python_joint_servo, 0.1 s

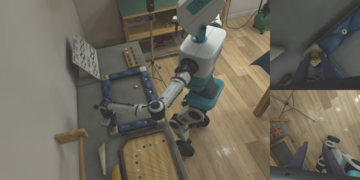R joints 90 75 -71 129 -78 104 134, 332 -307 178, 0 0 -100, -98 -19 0, 44. L joints 62 92 -69 77 93 -83 -2, 343 650 62, 1 0 -100, 23 -97 0, 31. Torso joints 347. Base. Camera -253 1059 1242, 42 -49 -76, -83 -55 -10
right.servo_j([1.570, 1.304, -1.246, 2.245, -1.366, 1.816, 2.347])
right.gripper.move(0.044)
left.servo_j([1.086, 1.612, -1.210, 1.344, 1.619, -1.447, -0.031])
left.gripper.move(0.031)
torso.move(0.347)
base.move(0.000, 0.000, 0.000)

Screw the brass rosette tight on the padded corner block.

right.servo_j([1.570, 1.304, -1.246, 2.247, -1.366, 1.816, 2.349])
left.servo_j([1.068, 1.617, -1.197, 1.343, 1.617, -1.451, -0.506])
left.gripper.move(0.000)
